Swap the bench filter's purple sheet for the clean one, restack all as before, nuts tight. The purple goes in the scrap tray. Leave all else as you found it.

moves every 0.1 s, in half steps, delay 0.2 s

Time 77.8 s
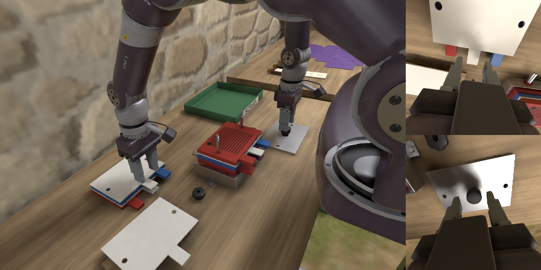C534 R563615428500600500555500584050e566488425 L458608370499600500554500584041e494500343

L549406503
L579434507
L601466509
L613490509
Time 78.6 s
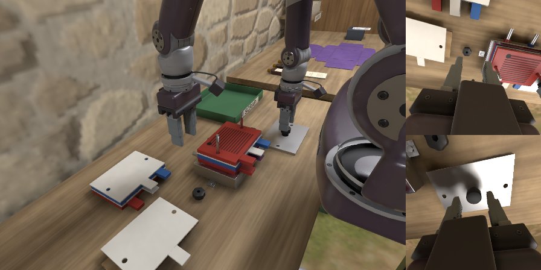C534 R564615428500600500555500584050e565488425 L488585372499600500554500584041e515474340

L615500509
L611508508
L601522507
L575546503
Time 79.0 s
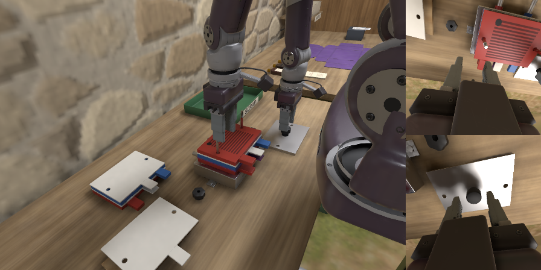C534 R564615428500600500555500584050e565488425 L512585374499600500554500584041e528470341

L536570503
L510576499
L500562498
L500546498
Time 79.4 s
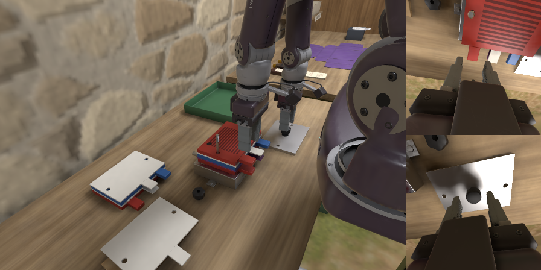C534 R564615428500600500555500584050e565488425 L524596375499600500554501584041e534474348

L502538496
L502528498
hold
hold
